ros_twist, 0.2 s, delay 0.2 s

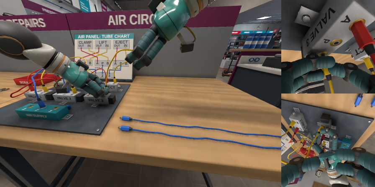R 464 24 1031, 27 69 -67, -95 7 -31, 20, tips 0 -19 129, 12 18 130, -12 18 131. L 542 138 908, 50 -52 -69, 85 44 28, 0, tips 0 9 131, 12 1 128, -12 -12 131. Base. Head 0 26. Camera 200 0 1058, 90 0 -43, 0 -100 0

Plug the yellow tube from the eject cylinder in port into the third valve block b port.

right_twist: {linear: {x: 0.000, y: 0.000, z: 0.000}, angular: {x: 0.00, y: 0.00, z: 0.00}}
right_gripper: {position: 0.020}
right_thumb: {thumb_x: 0.000, thumb_y: 0.000, thumb_z: 0.000}
right_index: {index_x: 0.000, index_y: 0.000, index_z: 0.000}
right_middle: {middle_x: 0.000, middle_y: 0.000, middle_z: 0.000}
left_twist: {linear: {x: -0.008, y: 0.005, z: -0.018}, angular: {x: 0.18, y: 0.17, z: -0.03}}
left_gripper: {position: 0.000}
left_thumb: {thumb_x: 0.000, thumb_y: 0.000, thumb_z: 0.000}
left_index: {index_x: 0.000, index_y: 0.000, index_z: 0.000}
left_middle: {middle_x: 0.000, middle_y: 0.000, middle_z: 0.000}
cmd_vel: {linear: {x: 0.000, y: 0.000}, angular: {z: 0.00}}
head: {pan: 0.00, tilt: 0.00}
